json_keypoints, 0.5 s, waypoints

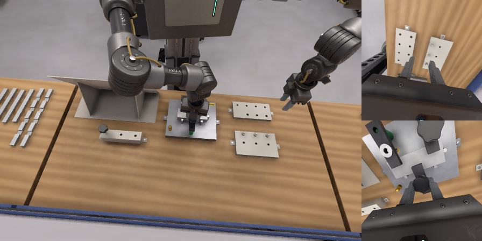R 400 -12 110, 0 0 -100, 30 95 0, 36. L 430 359 226, 0 0 -100, 98 -19 0, 38. Base. Camera 811 -139 857, -47 8 -88, 11 99 3
{"right": {"points": [400.4, -12.0, 229.8, 391.6, -38.9, 109.9, 408.4, 14.1, 109.7]}, "left": {"points": [430.7, 359.5, 345.8, 458.8, 354.1, 225.8, 402.0, 364.8, 225.9]}, "base": [0.0, 0.0, 0.000]}

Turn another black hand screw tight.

{"right": {"points": [398.7, -10.3, 229.5, 375.3, -11.4, 109.6, 421.1, -9.1, 109.4]}, "left": {"points": [429.5, 359.5, 346.5, 457.8, 354.1, 226.5, 401.1, 364.8, 226.5]}}
